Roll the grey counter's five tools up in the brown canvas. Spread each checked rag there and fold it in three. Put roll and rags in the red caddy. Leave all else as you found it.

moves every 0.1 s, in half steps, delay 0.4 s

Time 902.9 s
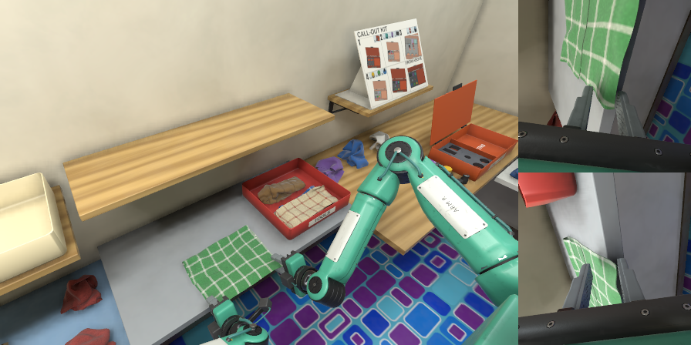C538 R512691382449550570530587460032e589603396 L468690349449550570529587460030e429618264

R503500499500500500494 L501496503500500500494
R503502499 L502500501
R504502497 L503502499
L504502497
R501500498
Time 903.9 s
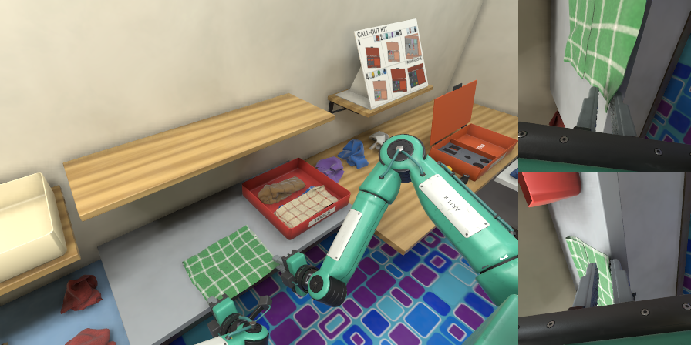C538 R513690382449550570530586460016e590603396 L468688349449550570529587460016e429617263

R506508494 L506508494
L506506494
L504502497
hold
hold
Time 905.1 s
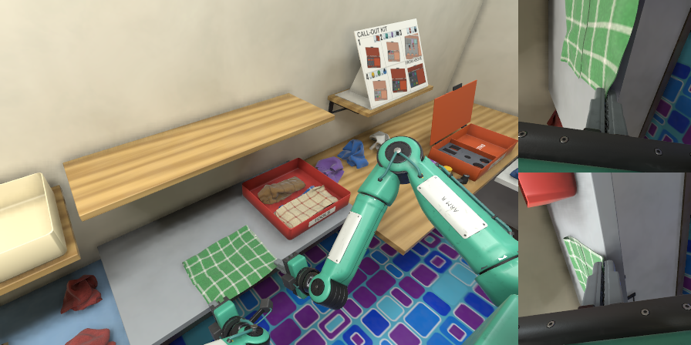C538 R513691381449550570530587460002e589604396 L468690348449550570530587460002e429618264

R497474510484498492500 L496474507488500489500
R488470519480498487500 L487468516483502484500
R483466527476498485500 L483464523480502483500
R480466530474496484500 L481466528478502482500
R479470532473496486500 L479468532477504479500
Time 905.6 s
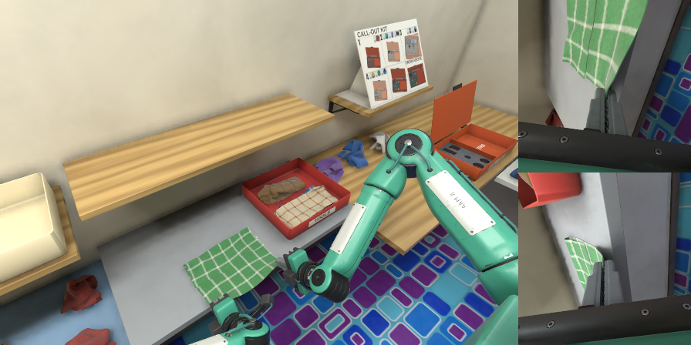C538 R514686380451558565534582453002e593599395 L469685347452557566534582454002e429613262

R478476533472498485500 L475472534478504477500e509462496
R478482533472498485500 L475478534478502477500
R478490533473496486500 L476488533477502479500
R478498533473496486500e490508502 L476498533477502479500
R476508533473498486500 L476506533480502478500
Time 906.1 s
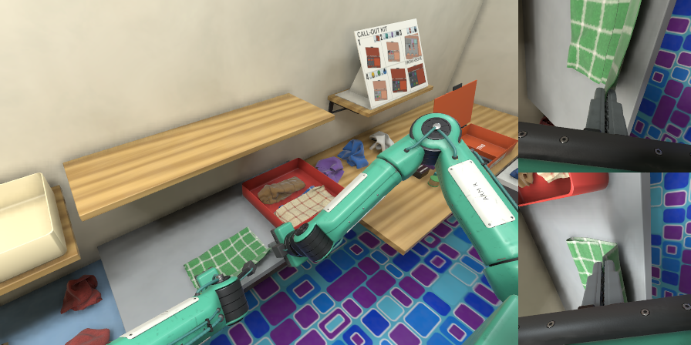C538 R508678389461580546547560435002e604587394 L462677355467579552547562436002e430599256

R478514529473498486500 L478514529480502478500
R482520525475498487500 L482518526481502481500
R486518522479498489500 L483518523483502482500
R489518517480498491500 L489516517485502485500
R491516513481500492500 L492516511487500486500e509520534
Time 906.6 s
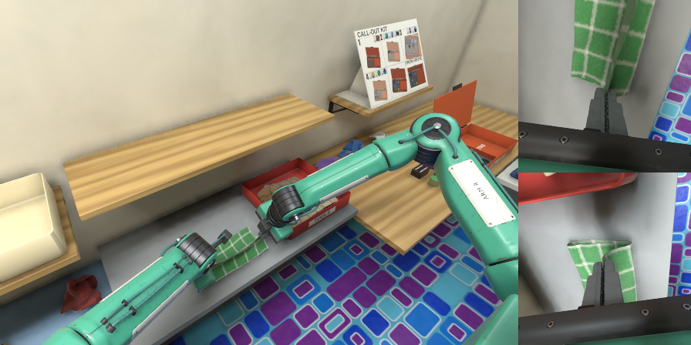C538 R501679399472593522555535424002e601590395 L455677365486593534556536425002e432599262

R494516511484500492500 L492514511487500486500e510518532
R494514508484500492500 L492514511485500485500
R493512510483500489500 L494512511485500485500
R494512511481500488500 L495512509484500487500
R496510507481500488500 L494510508482500486500
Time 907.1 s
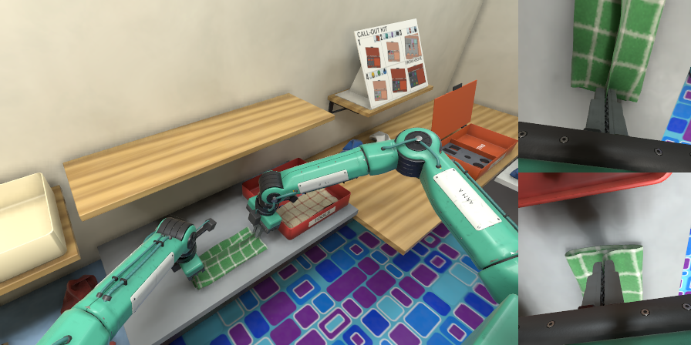C538 R497683403480598505558516420002e598599397 L452682370500598521559517421002e433604269

R496506507481500488500 L494508506481500485500
R497504505481500485500 L497504505480500487500
R497504505479500484500 L497502505480500487500
R498500504477500483500 L497502505479500484500
R498500504477500483500 L498500504477500483500e537526558
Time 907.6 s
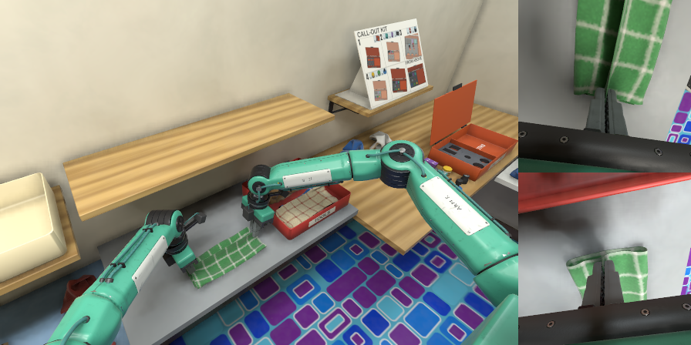C538 R495687406491599488559496419002e590608397 L449686373514599505559496420002e436610277

R499498502481500485500 L499498502481500485500
R500498500486500488500 L500496500485500490500
R501498498492500494500 L501496498489500494500
R503496499495500497500 L501498498495500497500
hold
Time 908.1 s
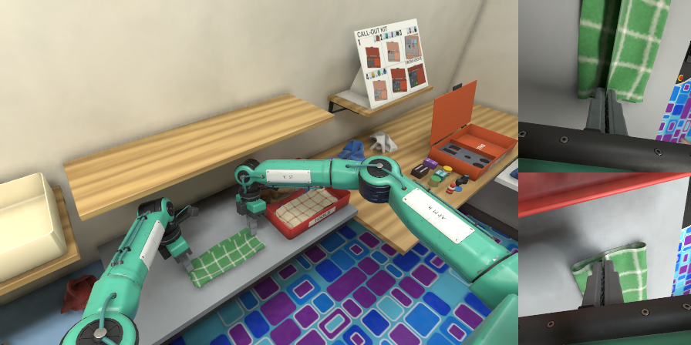C538 R494688408507594466556468423002e575618391 L448686374530594483557469424002e444617292

hold
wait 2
R503498499500500500510 L503496499500500500510
R501498498503498499515 L502496501500502500515
R500498500504498500500 L499496502502502501500
R499496502505500503500 L499498502503500504500
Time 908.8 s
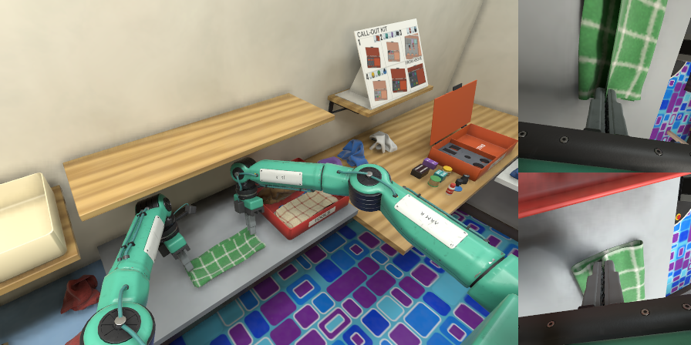C538 R494688408510592462555463425002e571621389 L448686374533592479556463425002e446619295

R497496505511500506500 L497496505505500507500
R495498509517498507504 L495496509511502510500
R494498511521498507500 L494498508515502515500
R493498510524498510500 L494500508515502519504
R494500508526498511500 L495500509517502520500e493480487
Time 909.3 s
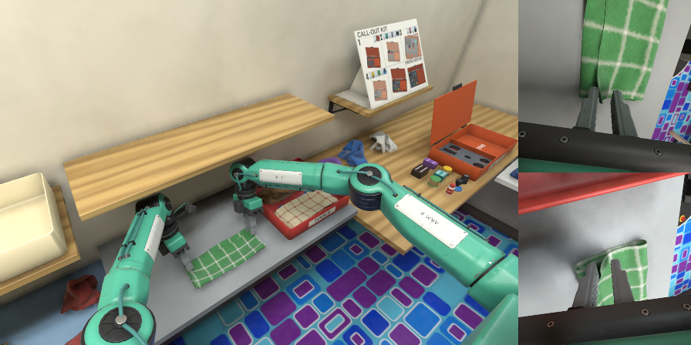C538 R493688409509594466556468424017e572619389 L447686376530593481556466424017e447619295

R495498509527500512500e520470506 L494498511520500522500
R496498507527500512500e519466503 L494498508522500523500
R497496505527500512500e520472504 L495496504522500523500
R499496502527500514500 L499496502522498523500
R503494499527500514503 L502492501522498523503
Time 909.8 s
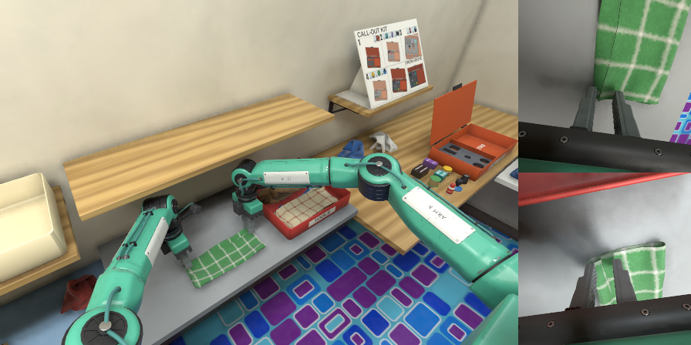C538 R491688412501599486559488420021e577614391 L445686379515599493558486420021e444614291

R504488497527500514500 L504490497520500522500
R504486493525500513497 L506488494521500520500
R504486488524502515500 L508486493521500520500
R505488487524502515500 L511486492520498517496
R505492482526500516500e509478496 L516490491522498518500e499476486
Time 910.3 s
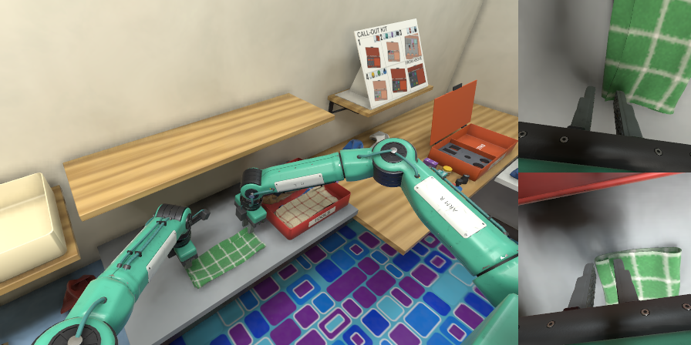C538 R490687413487598515558520421024e585602393 L444685380491598516558518421024e439605281

R504496480525500518500e511492501 L521496491524500519500e500478487
R505498478525500518500e508496502 L523498490525500518500e500486491
R503498477523500517500e504508505 L523500490523500517500
R503498477519500515500e506522510 L521500491519500515500
R502500483516500513500 L517500493516500513500
